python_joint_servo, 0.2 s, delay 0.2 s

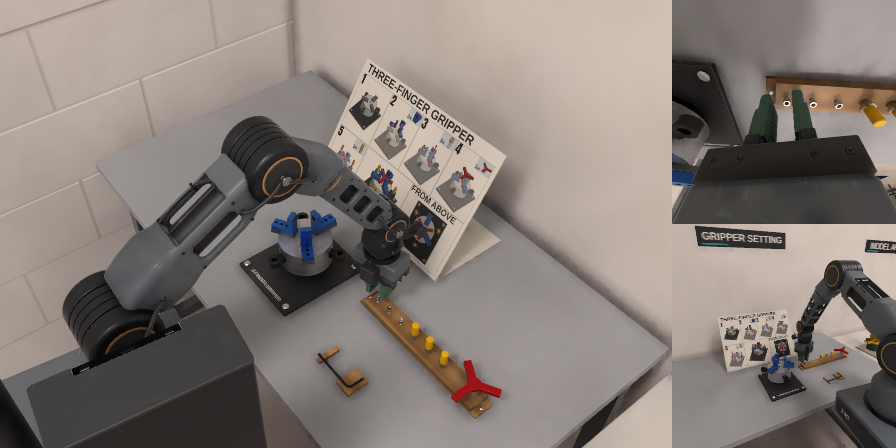R joints 84 52 93 0 35 -16, 115 -489 53, 0 -1 -100, -93 -37 0, 22. Torso joints 564. Base. Camera -637 24 1162, 61 -34 -72, -49 -87 -1
arm.servo_j([1.460, 0.899, 1.628, 0.003, 0.608, -0.275])
arm.gripper.move(0.022)
torso.move(0.564)
base.move(0.000, 0.000, 0.000)

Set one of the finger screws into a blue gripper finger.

arm.servo_j([1.464, 0.946, 1.607, 0.004, 0.582, -0.280])
arm.gripper.move(0.000)
